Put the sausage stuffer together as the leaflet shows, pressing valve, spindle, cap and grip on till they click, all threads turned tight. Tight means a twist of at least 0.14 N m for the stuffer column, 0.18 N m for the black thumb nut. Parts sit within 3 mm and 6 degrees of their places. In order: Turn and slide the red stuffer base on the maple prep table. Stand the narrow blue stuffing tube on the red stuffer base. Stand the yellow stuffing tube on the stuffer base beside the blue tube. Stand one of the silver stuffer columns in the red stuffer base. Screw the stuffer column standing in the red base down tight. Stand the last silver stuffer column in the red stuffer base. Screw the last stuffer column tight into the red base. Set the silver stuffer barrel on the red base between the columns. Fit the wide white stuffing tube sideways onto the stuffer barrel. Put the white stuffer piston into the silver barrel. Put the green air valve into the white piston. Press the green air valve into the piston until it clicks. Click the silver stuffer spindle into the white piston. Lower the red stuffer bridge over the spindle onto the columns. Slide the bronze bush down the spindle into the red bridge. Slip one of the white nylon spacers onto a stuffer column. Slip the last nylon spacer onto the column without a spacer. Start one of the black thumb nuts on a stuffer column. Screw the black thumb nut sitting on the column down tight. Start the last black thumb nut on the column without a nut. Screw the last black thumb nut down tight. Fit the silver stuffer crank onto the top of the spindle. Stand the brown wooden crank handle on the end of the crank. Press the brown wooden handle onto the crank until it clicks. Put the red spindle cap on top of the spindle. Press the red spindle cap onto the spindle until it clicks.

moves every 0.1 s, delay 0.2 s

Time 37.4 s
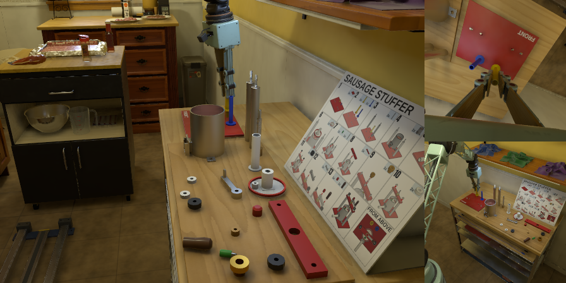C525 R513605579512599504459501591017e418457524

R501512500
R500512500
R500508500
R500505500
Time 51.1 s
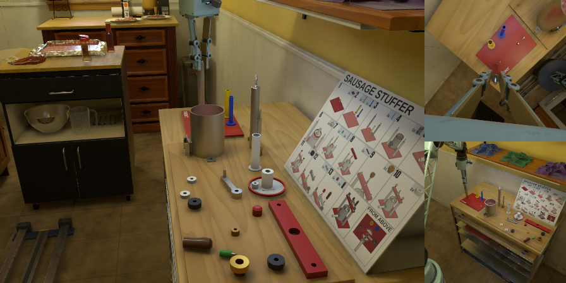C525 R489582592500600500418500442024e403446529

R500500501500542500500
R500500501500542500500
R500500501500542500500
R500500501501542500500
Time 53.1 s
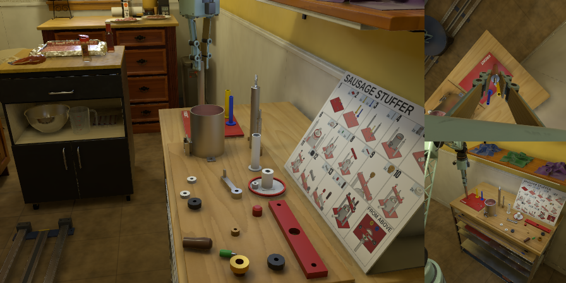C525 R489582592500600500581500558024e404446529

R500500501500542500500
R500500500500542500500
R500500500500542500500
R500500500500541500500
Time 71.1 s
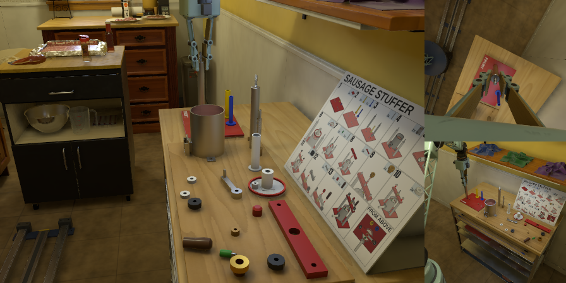C525 R489583592500600500595500531024e404447529

R500500500500541500500
R500500500500541500500
R500500500500537500500
R500500500500530500510
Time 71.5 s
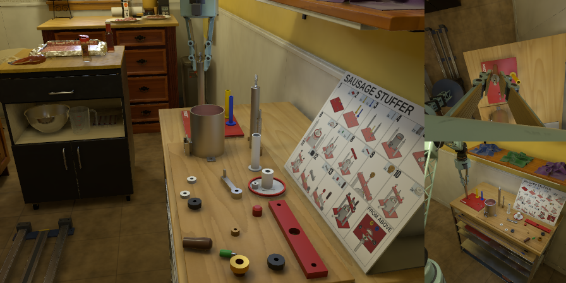C525 R489583592500600500593500462024e404447529

R500500500500517500509
R500500500500506500500
hold
hold
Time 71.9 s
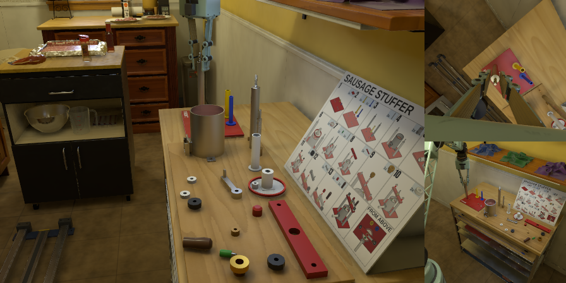C525 R489583592500600500578500438034e404447529

hold
R500500500500488500500
R500500500500475500500
R500500500500465500500
R500500500500460500500
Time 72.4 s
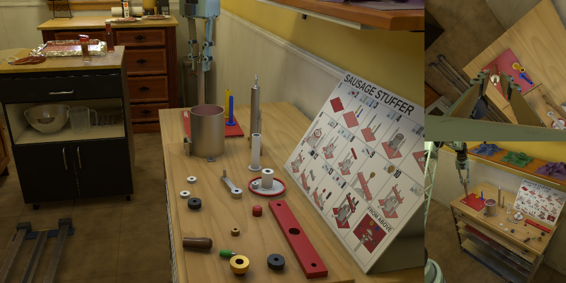C525 R489583592500600500585500447033e404447529

R500500500500458500500
R500500500500458500500
R500500500500458500500
R500500500500458500500
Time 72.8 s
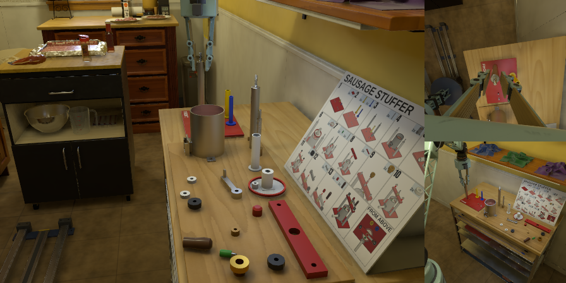C525 R489583592500600500599500511033e404447529

R500500500500458500500
R500500500500458500500
R500500500500458500500
R500500500500459500500
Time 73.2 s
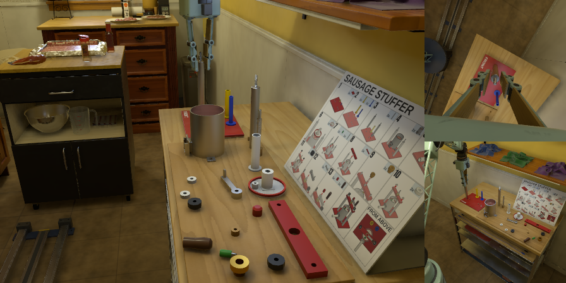C525 R489583592500600500574500568033e404447529

R500500500500459500500
R500500500500458500500
R500500500500458500500
R500500500500458500500
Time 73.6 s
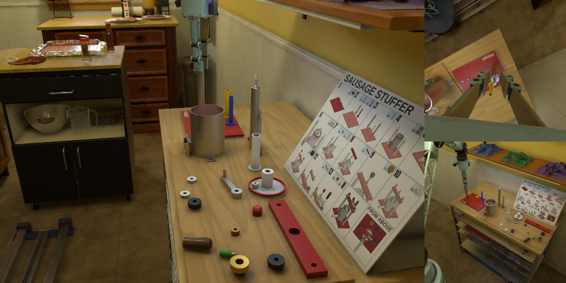C525 R489583592500600500529500596033e404446529

R500500500500458500500
R500500500500458500500
R500500500500458500500
R500500500500458500500
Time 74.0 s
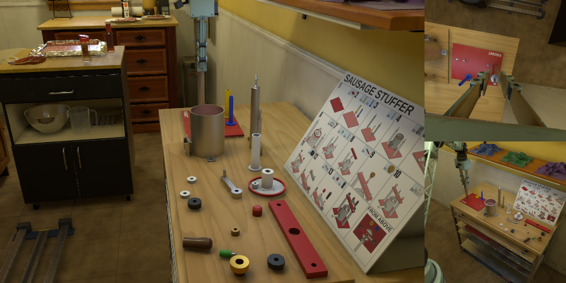C525 R489583592500600500459500591033e404446529

R500500500500458500500
R500500500500458500500
R500500500500459500500
R500500500500459500500
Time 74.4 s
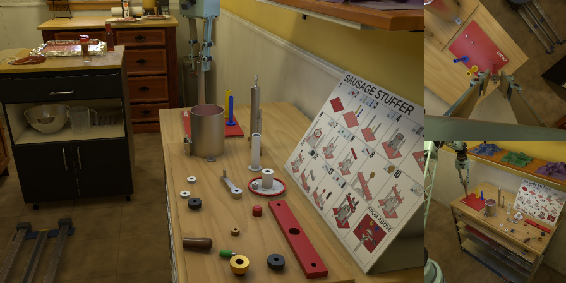C525 R489583592500600500417500556033e404447529

R500500500500458500500
R500500500500458500500
R500500500500458500500
R500500500500458500500
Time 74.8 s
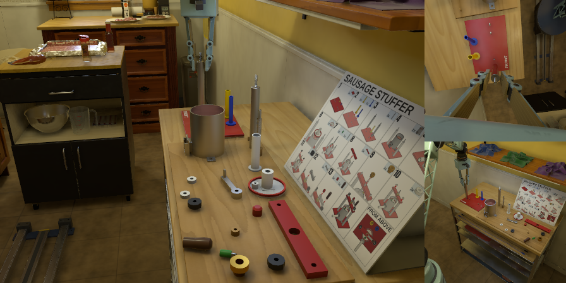C525 R489583592500600500400500490033e404447529

R500501500500458499500
R500500500500458499500
R500500500500458500500
R500500500500458500500
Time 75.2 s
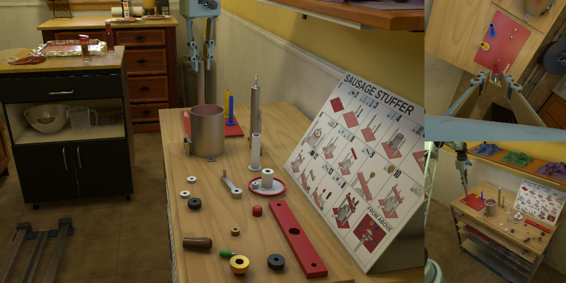C525 R489583592500600500425500433033e404446529

R500500500500458500500
R500499500500459500500
R500500500500459500500
R500501500500459500500
